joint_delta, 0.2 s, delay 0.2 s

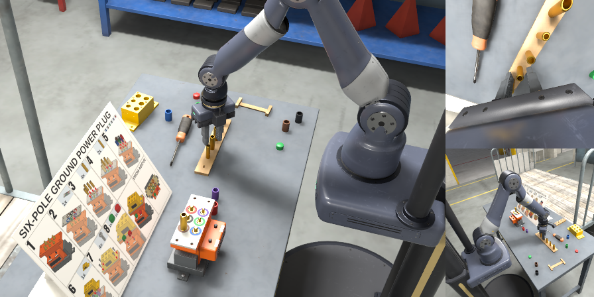R joints 3 45 96 0 39 42, 484 -19 869, 0 0 -100, -71 -70 0, 31. Torso joints 541. Base. Camera 187 1100 1893, 17 -72 -68, -96 -27 4

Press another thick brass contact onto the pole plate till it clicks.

R499500499500501501476 B500500500
